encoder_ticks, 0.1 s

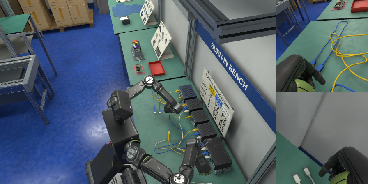R joints 125 64 -129 118 -110 100 -38, 426 -405 169, 16 0 -99, -1 -100 -1, 12, tips 15 28 124, 15 66 126, 6 43 74, -10 40 66, -21 39 60. L joints 102 14 -119 88 -90 106 14, 493 170 107, 32 18 -93, 47 -88 -1, 11, tips 14 -28 124, 15 -66 126, 6 -44 74, -10 -40 66, -21 -39 59. Torso joints 386. Base. Camera -92 -847 1498, 21 68 -70, 93 -37 -8
3475,2779,576,3395,792,3189,1619,12,15,28,124,15,66,126,6,43,74,-10,40,66,-21,39,60,3211,2209,700,3049,1028,3250,2208,11,14,-28,124,15,-66,126,6,-44,74,-10,-40,66,-21,-39,59,386,0,0,2048

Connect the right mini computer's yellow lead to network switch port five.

3475,2778,576,3395,793,3189,1620,11,15,28,124,15,65,125,6,43,74,-10,40,65,-21,39,60,3189,2122,728,3013,1128,3278,2349,11,15,-28,124,15,-65,125,6,-43,74,-10,-40,66,-21,-39,59,386,0,0,2048
